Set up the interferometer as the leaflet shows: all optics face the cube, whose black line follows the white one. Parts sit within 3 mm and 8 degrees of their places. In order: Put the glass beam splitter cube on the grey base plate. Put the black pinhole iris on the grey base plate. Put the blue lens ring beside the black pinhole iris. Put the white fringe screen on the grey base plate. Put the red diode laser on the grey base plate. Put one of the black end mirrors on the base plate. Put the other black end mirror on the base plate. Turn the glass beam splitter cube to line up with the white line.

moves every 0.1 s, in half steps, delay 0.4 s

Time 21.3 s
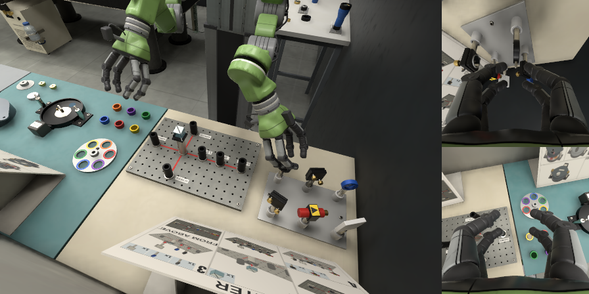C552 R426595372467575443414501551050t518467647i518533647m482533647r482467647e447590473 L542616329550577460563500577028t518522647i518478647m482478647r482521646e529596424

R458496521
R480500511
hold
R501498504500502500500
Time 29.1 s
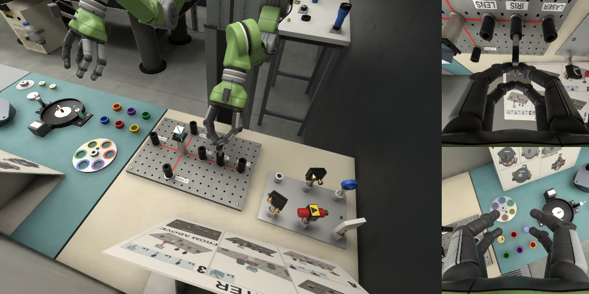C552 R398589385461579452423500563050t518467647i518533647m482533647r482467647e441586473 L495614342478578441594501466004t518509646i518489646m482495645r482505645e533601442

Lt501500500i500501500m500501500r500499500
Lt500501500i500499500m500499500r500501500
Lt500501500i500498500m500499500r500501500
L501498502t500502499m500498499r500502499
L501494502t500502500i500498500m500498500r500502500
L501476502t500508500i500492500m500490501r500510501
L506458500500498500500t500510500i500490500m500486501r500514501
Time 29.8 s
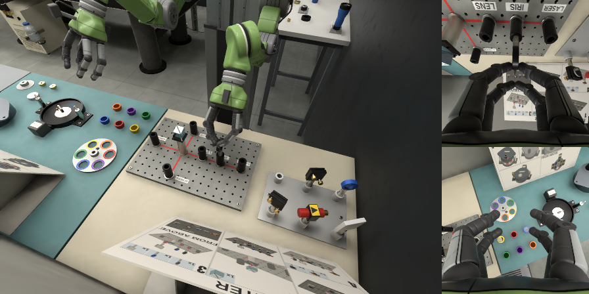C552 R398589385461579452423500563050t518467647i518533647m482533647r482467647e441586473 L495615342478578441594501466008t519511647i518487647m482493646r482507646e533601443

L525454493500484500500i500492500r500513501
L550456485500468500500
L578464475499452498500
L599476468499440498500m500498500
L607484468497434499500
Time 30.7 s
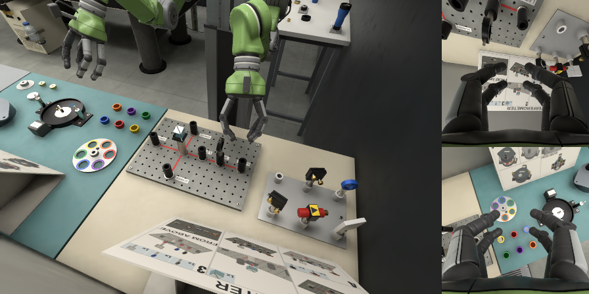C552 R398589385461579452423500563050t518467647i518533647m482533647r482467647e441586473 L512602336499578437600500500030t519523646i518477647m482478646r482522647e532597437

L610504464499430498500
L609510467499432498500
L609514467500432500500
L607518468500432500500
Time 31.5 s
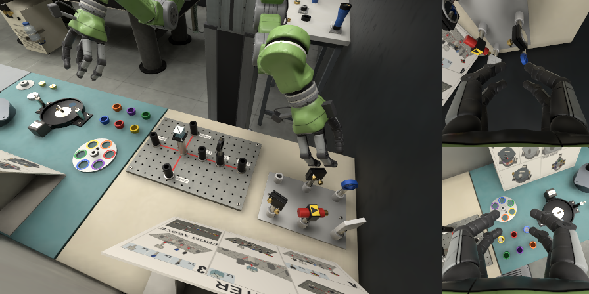C552 R398589384461579452423500563050t518467647i518533647m482533647r482467647e441587473 L561604322554577467552500586030t519523646i518477647m482477646r482523647e534588412

L515538499497490499500
L501524504498498501500
hold
hold
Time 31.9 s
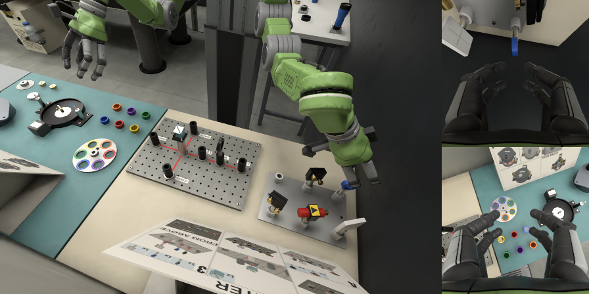C552 R398589384461579452423500563050t518467647i518533647m482533647r482467647e441587473 L581611316563577493512499599030t519523646i518477647m482477646r482523647e539582396

hold
hold
hold
L501510504499502498500t500496500i500506500m500505500r500495500
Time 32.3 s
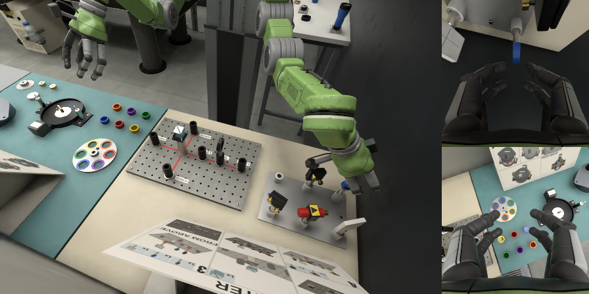C552 R398589385461579452423500563050t518467647i518533647m482533647r482467647e441586473 L583616316564577495507500600030t519523646i518477647m482477646r482523647e540583395

L503520503
L501516504500502500500t500496500i500506500r500495500
Lt500496500i500506500m500505500r500495500
Lt500496500i500506500m500505500r500495500
Lt500496500i500506500r500495500
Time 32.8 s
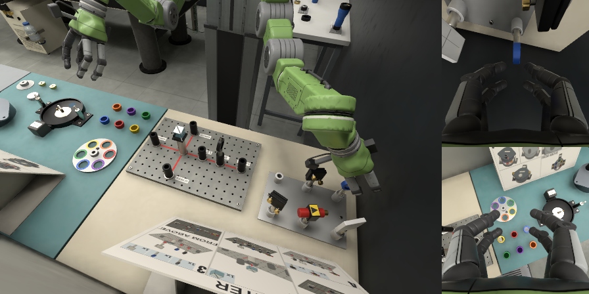C552 R398589384461579452423500563050t518467647i518533647m482533647r482467647e441586473 L583617316564577495508500600028t519522646i518478647m482477646r482522647e540584395

Lt500496500i500506500m500505500r500495500
Lt500496500i500506500m500505500r500495500
Lt500501500i500501499m500505500r500495500
Lt500501500m500505500r500494500
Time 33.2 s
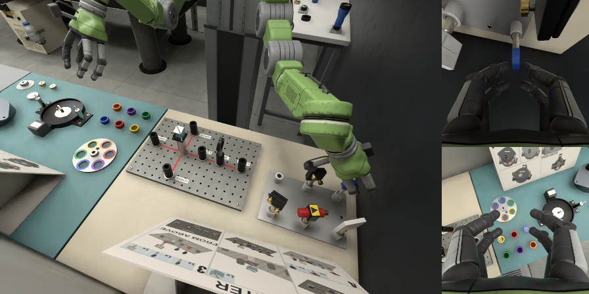C552 R398589384461579452423500563050t518467647i518533647m482533647r482467647e441586473 L583620316564577494509500600015t519516646i518485647m482484646r482516647e540585396

Lm500505500r500494500
Lm500505500
Lt500497499i500505498m500504498r500496498
Lt500491496i500513494m500512494r500488493
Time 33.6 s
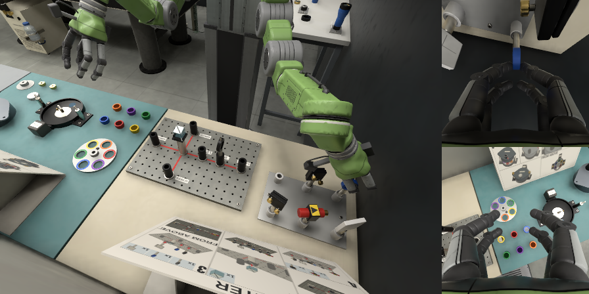C552 R398589384461579452423500563050t518467647i518533647m482533647r482467647e441586473 L583619316564577494509500600010t519514647i518489648m482489647r482510647e540585396

Lt500485494i500521490m500519489r500480488
Lt500484493i500522489m500521488r500478487
Lr500479488
L499494503
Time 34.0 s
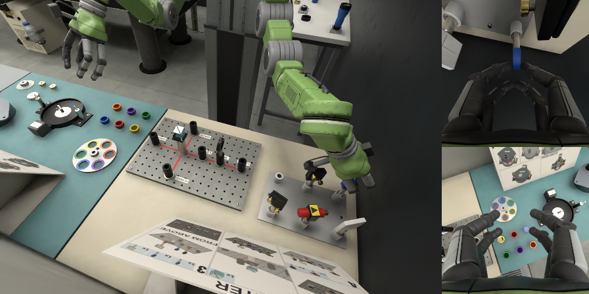C552 R398589384461579452423500563050t518467647i518533647m482533647r482467647e441586473 L583620316564577494509500600010t519515647i518489646m482493647r482506647e540585396

L499474503
L499452503
L495430504500502500500
L488412508500506500500
L467402515500516500500
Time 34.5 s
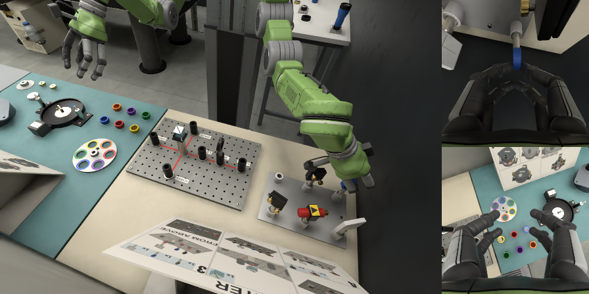C552 R398589384461579452423500563050t518467647i518533647m482533647r482467647e441586473 L583619316564577494509500600006t519513646i518491646m482494645r482504646e540585396

L446400521500528500500
L427410527500536500500
L415424531502542499500
L408438534502548499500
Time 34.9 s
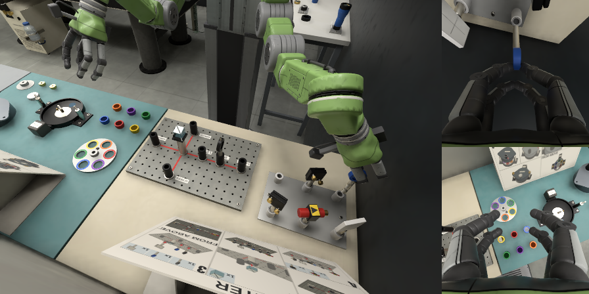C552 R398589384461579452423500563050t518467647i518533647m482533647r482467647e441586473 L582606316564577492512500599006t519513646i518491646m482494645r482504646e539580395

L403448533502550499500
L402458534502550499500
L402466534500552500500
L400474536501552502500
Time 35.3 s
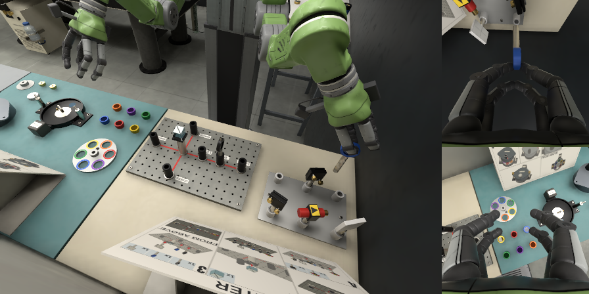C552 R398589385461579452423500563050t518467647i518533647m482533647r482467647e441586473 L567586321560576476537500593006t519513646i518491646m482494645r482504646e534577403

L398480537503552501500e483512536
Re499502496 L398486535502554499500e483520525
L398492535500554500500
L398498535501554502500
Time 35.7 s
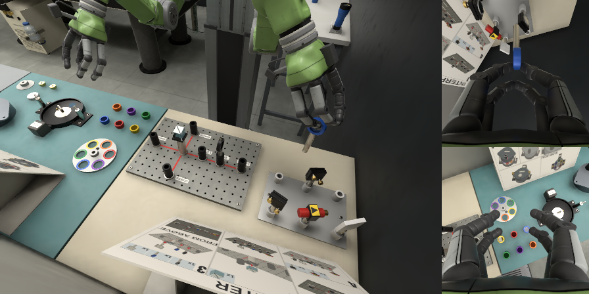C552 R398589384461579452423500563050t518467647i518533647m482533647r482467647e441586473 L546577327547576455569500572006t519513646i518491646m482494645r482504646e529578414

L397506538503556501500
L398514537503554501500
L398524537501554502500
L400540536500554500500
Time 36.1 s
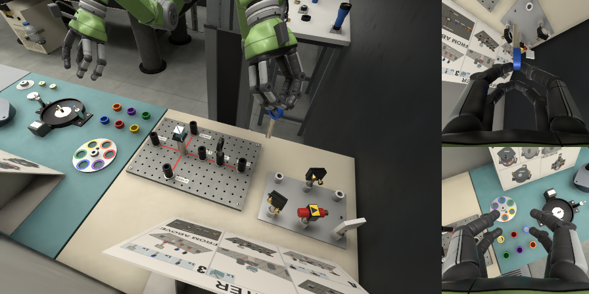C552 R398589385461579452423500563050t518467647i518533647m482533647r482467647e441587473 L523574334526576440592500539006t519513646i518491646m482494645r482504646e525582421

L408554534500550500500
L423572528503542501500
L442582522501532502500
L465574514501518502500e515536533
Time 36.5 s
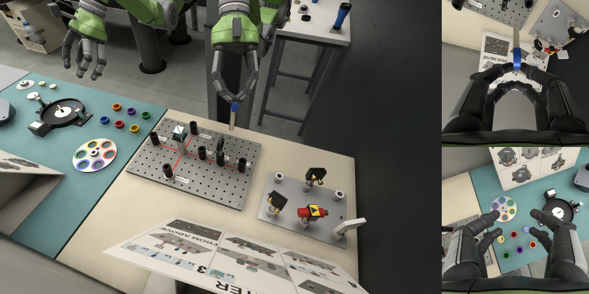C552 R398589385461579452423500563050t518467647i518533647m482533647r482467647e441587473 L500576341500576435600500500006t519513646i518491646m482494645r482504646e523587426

Re500496500 L486556509501508502500e515524525
L498536505
L501520504
L501512502
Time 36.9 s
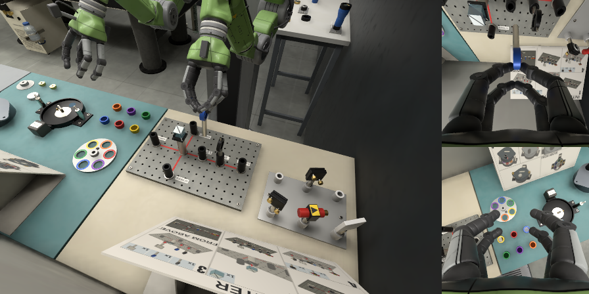C552 R398589385461579452423500563050t518467647i518533647m482533647r482467647e441587473 L483591346481576438595499470006t519513646i518491646m482494645r482504646e524597432

L501510502
L501508502
L501508502
L501508502
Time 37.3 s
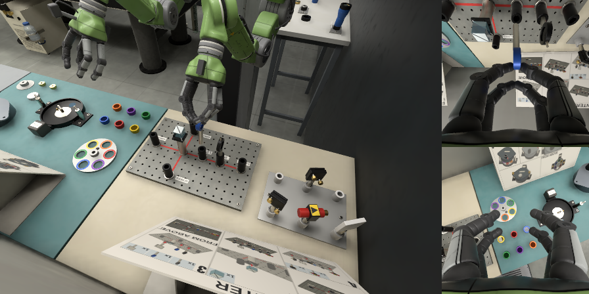C552 R398589385461579452423500563050t518467647i518533647m482533647r482467647e441586473 L481600347478577439594500467006t519513646i518491646m482494645r482504646e526601436

L501504502
hold
L501500502
hold
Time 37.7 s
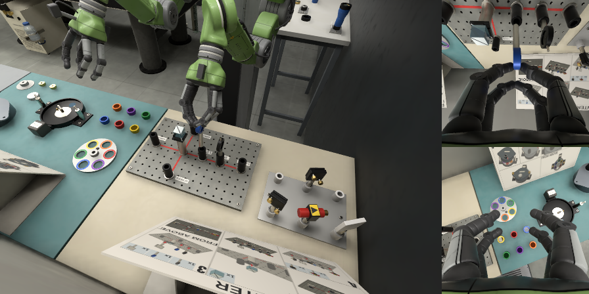C552 R398589384461579452423500563050t518467647i518533647m482533647r482467647e441586473 L481602347478577439594500466006t519513646i518491646m482494645r482504646e527602436

hold
L501498504
L499500504499500496500
L498502507498502494500
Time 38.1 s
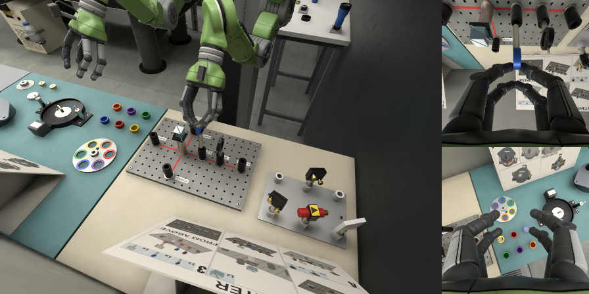C552 R398589385461579452423500563050t518467647i518533647m482533647r482467647e441586473 L481603347478577439594500466006t519513646i518491646m482494645r482504646e527602437

L498506505499502496500
L501508502
L503508501
L503508503
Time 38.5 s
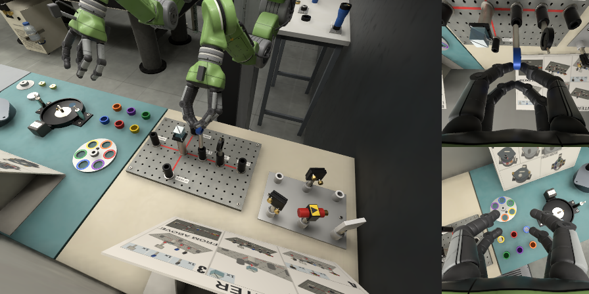C552 R398589385461579452423500563050t518467647i518533647m482533647r482467647e441586473 L481603347479577439594499467006t519513646i518491646m482494645r482504646e527602437

L501510502
L501510502
L501508502
L500508500502500499500
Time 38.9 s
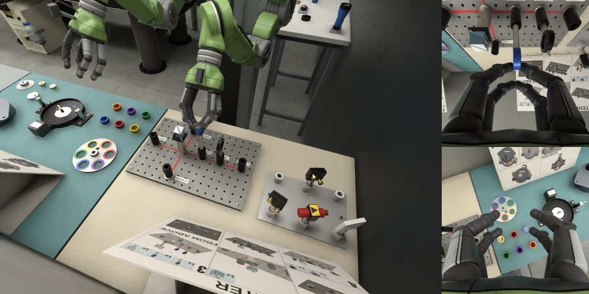C552 R398589385461579452423500563050t518467647i518533647m482533647r482467647e441586473 L481605348480577439594497466006t519513646i518491646m482494645r482504646e527603438

L500510500
L500510500502500499500
L500508500
L500508500502500499500
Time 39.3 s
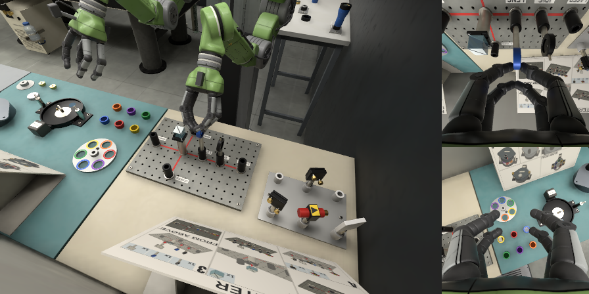C552 R398589385461579452423500563050t518467647i518533647m482533647r482467647e441586473 L481607348480577439594497466006t519513646i518491646m482494645r482504646e528604439

L501508502
L501508502
L501508502
L501508502
